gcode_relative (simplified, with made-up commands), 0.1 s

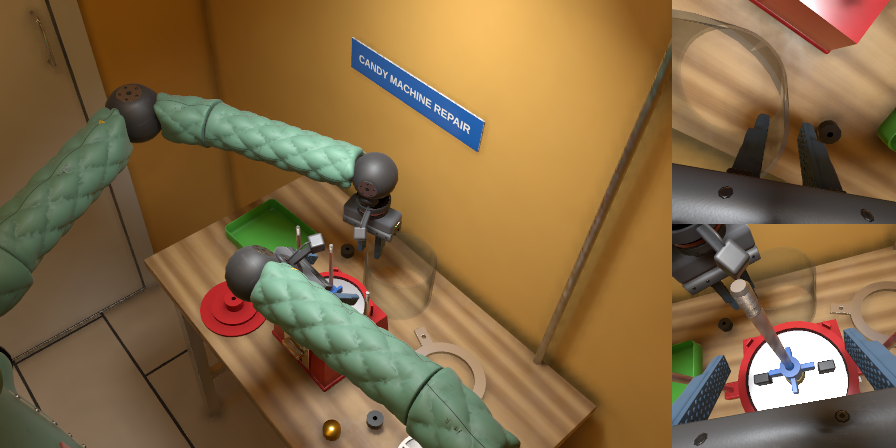R 668 -5 199, 75 0 -66, 0 -100 -1, 109. L 833 67 100, 0 0 -100, -32 95 0, 29. Base. Camera 206 -578 1121, 44 53 -73, 77 -63 1

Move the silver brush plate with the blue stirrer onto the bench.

T1 G91 G1 X-0.1 Y0.6 Z-12.7
